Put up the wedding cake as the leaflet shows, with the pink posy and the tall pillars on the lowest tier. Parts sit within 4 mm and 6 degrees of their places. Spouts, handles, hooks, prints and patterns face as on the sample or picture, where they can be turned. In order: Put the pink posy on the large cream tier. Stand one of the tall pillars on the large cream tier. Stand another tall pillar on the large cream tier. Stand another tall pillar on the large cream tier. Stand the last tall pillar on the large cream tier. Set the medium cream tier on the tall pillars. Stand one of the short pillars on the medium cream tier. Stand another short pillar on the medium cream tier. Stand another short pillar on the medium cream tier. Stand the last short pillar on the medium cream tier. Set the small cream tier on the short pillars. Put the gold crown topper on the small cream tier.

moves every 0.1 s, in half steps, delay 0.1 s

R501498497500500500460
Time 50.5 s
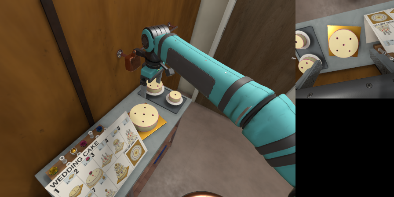C546 R510612378500600500443500418110

R488494489501504502460
R467488477502512506460
R437480459504522509466
R410472444506532515500
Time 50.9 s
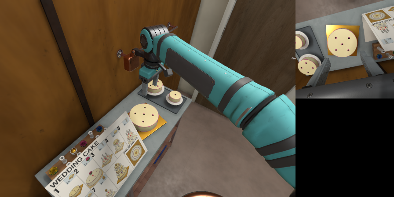C546 R506611375498600501439499421052

R393468433506538518500
R381466428507540520500
R378466426508542520500
R376464424508542521500
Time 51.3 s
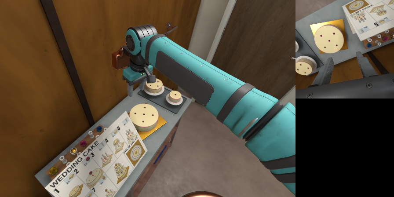C546 R488606365489599506424495436052

R378464425509544521500
R378466425507544520500
R379476429507546519500
R380490432503546518500
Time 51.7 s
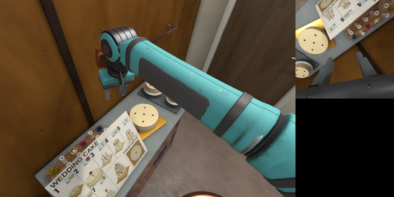C546 R466601352481597515410488459052

R386510437502546514500
R391528444500548511500
R399550455495548507500
R409572463493548504500
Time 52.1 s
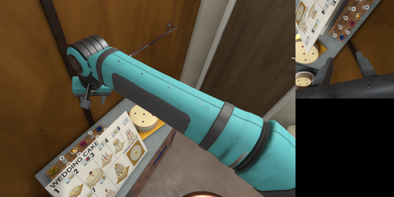C546 R450604344480596520403484480052

R420594475488546499500
R432612482484544496500
R442626492482542493500
R452632498482540490500
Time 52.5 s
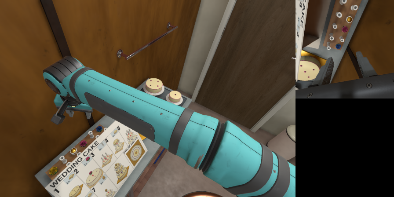C546 R438621341486598517401485506052

R460634500481538489500
R462634502480536488500
R464634502480536489500
R464632502479534489500
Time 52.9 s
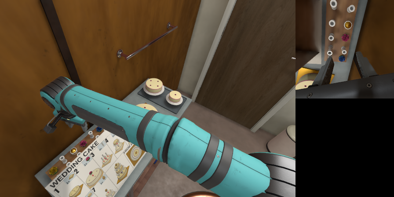C546 R431643341495600508404493528052

R470618503483530490500
R477598502487520494500
R489566500492512497500
hold
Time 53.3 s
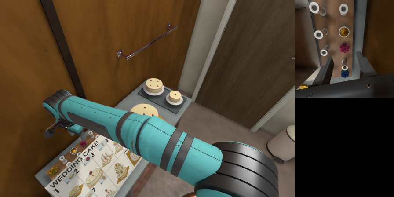C546 R427661342500600501409500541052

R500512500
hold
hold
hold
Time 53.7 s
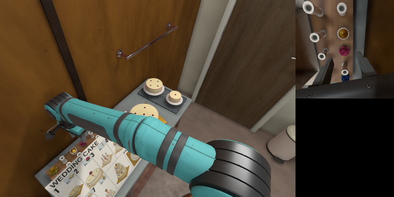C546 R427662342500600500409500542052

hold
hold
R504496498
R504494498
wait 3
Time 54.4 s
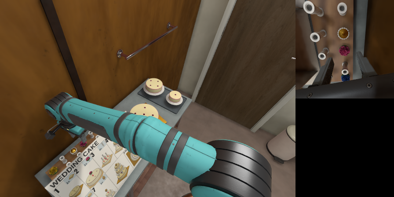C546 R427662342500600500409500542052

R502500499
R504518500
R505540502
R506560504
R505570502
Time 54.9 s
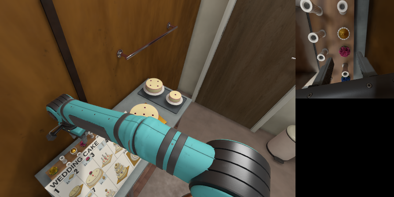C546 R428667342500600500409500542052

R505564502
R504550500
R503530501
hold
